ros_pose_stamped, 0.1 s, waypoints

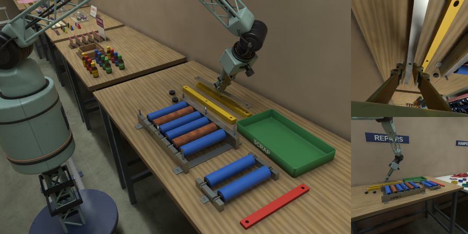R 810 -306 81, -2 58 -82, -100 -1 1, 23. Base. Camera 71 -1301 715, 37 76 -54, 86 -49 -10
pose: {position: {x: 0.8096, y: -0.3060, z: 0.0814}, orientation: {x: -0.676, y: 0.672, z: 0.220, w: 0.207}}
gripper: {position: 0.0232}
base: {forward: 0.0000, left: 0.0000, turn_left: 0.000}

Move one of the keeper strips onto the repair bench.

pose: {position: {x: 0.8106, y: -0.3068, z: 0.0755}, orientation: {x: -0.675, y: 0.675, z: 0.211, w: 0.211}}
gripper: {position: 0.0000}
base: {forward: 0.0001, left: -0.0003, turn_left: 0.000}
